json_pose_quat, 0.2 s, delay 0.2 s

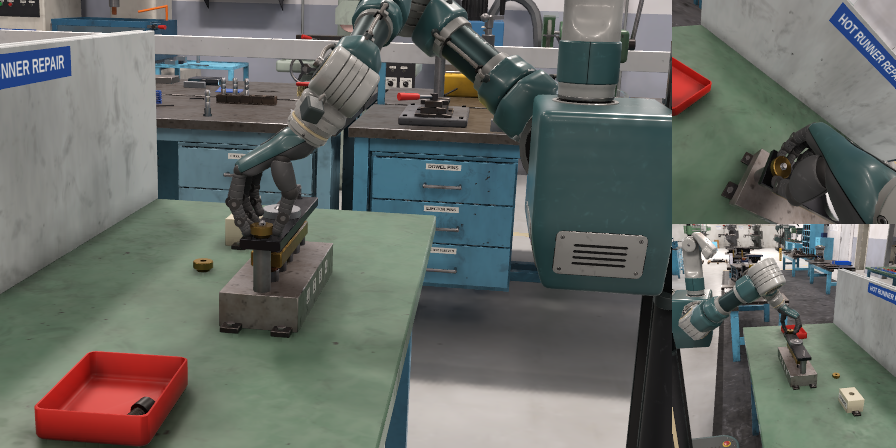R 460 7 140, -1 1 -100, 100 -4 -1, 23, tips 14 29 124, 21 68 126, 4 66 125, -12 62 122, -28 64 109. Base. Camera 172 1201 450, 15 -96 -24, -99 -16 2
{"arm": {"position": [0.460, 0.007, 0.140], "rotation": [0.009, -0.722, -0.692, -0.002], "gripper": 0.023, "thumb": [0.014, 0.029, 0.124], "index": [0.021, 0.068, 0.126], "middle": [0.004, 0.066, 0.125], "ring": [-0.012, 0.062, 0.122], "little": [-0.028, 0.064, 0.109]}, "base": [0.000, 0.000, 0.000]}

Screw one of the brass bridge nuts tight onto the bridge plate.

{"arm": {"position": [0.462, 0.009, 0.141], "rotation": [0.010, -0.800, -0.600, 0.003], "gripper": 0.008, "thumb": [0.019, 0.058, 0.113], "index": [0.020, 0.048, 0.119], "middle": [0.004, 0.057, 0.122], "ring": [-0.012, 0.060, 0.122], "little": [-0.028, 0.062, 0.109]}}
